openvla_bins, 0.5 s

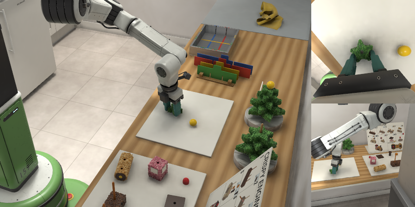R 70 25 1551, 12 72 68, 71 42 -56, 43. Base. Camera 971, 0 -80 -60

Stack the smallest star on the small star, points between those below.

128 90 100 128 131 130 105 128 128 128
